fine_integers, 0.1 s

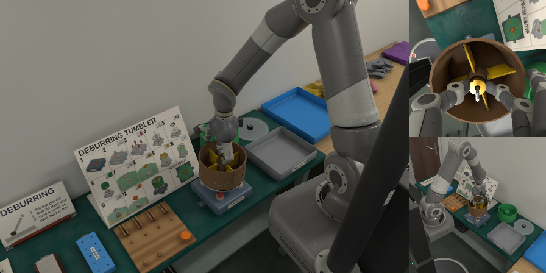R 491 87 995, 0 -1 -100, 97 -25 0, 23, tips 0 -25 175, 30 96 176, 0 22 177, -30 95 176. Base. Camera -245 574 1812, 67 -38 -64, -49 -87 -1
49101,8674,99476,24844,19144,-67,2336,0,-2494,17523,3034,9626,17569,0,2172,17732,-3034,9545,17581,0,0,0

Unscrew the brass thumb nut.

49079,8736,99563,20133,24161,-32,834,0,-784,16915,3034,9427,17678,0,-490,16622,-3034,9476,17604,2,0,-1
